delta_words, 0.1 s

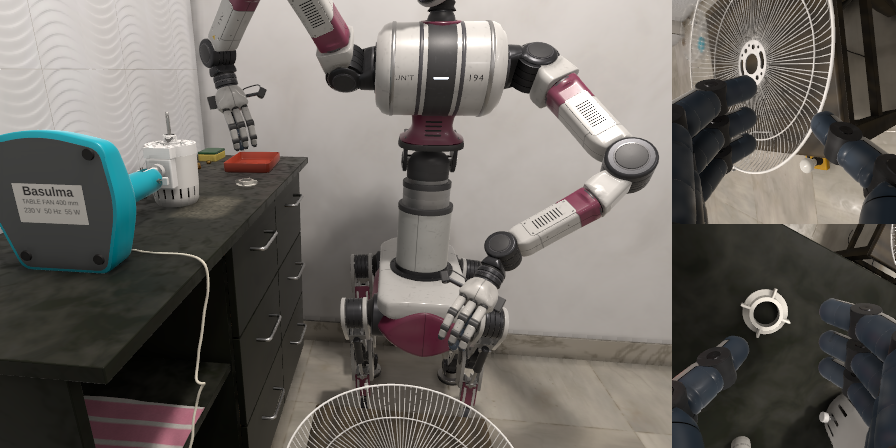R -247 184 1162, 23 96 -14, 34 -22 -91, 49, tips 0 -34 145, 23 32 147, 0 32 147, -23 32 147. L 253 545 795, -54 67 -50, 27 71 65, 37, tips 0 28 145, 23 -27 147, 0 -27 147, -23 -27 147. Camera 1156, 0 33 94, 100 0 0

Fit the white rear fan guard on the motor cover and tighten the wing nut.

R left 1 down 11 away 3 tipaway 3 ccw 7 tipleft 6 open 1t500500500i500500500m500500500r500500500 L down 28 away 2 tipnear 5 ccw 2 tipright 4 close 1t500499500i500500499m500500499r500500499
